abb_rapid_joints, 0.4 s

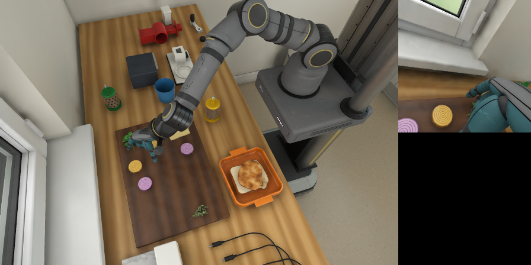R joints 14 58 46 79 89 -50 -65, 651 107 99, 20 22 -96, 74 -67 0, 60, tips 13 -10 103, 13 88 104, 5 36 63. Torso joints 521. Base. Camera 584 506 800, -15 -51 -85, -96 29 0
MoveAbsJ [14.3,57.8,46.0,79.2,89.0,-49.5,-64.9], vmax, fine, tool0;
g_MoveTo 59.7;
Set_thumb [13.1,-9.9,103.4];
Set_index [12.7,88.3,104.0];
Set_middle [5.0,36.5,62.6];
Set_torso [521.1];
Set_base [0.0,0.0,0.0];

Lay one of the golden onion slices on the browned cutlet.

MoveAbsJ [13.5,60.1,45.1,76.8,88.2,-48.9,-65.3], vmax, fine, tool0;
g_MoveTo 42.5;
Set_thumb [12.7,3.9,96.6];
Set_index [12.7,76.8,99.2];
Set_middle [5.1,36.5,62.8];
